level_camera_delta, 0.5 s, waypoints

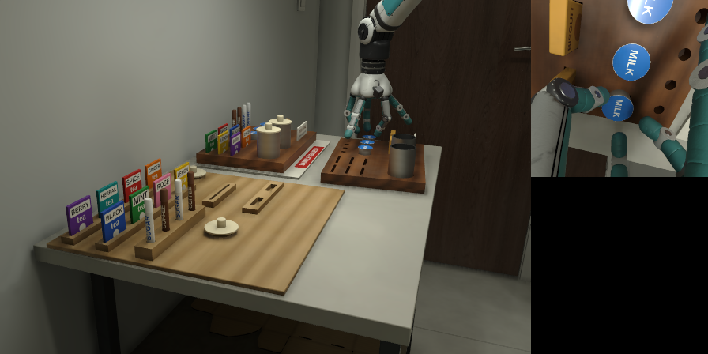R 278 311 1297, 2 100 3, -56 -1 83, 44, tips 0 -30 147, 108 -35 134, 18 24 147, -18 24 147, -111 -36 131. Base. Camera 1174, 0 33 95, 100 -1 0

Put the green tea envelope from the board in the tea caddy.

R441476438500490500483t500509500i505498495m494494500r506494500l498499498 B500500500
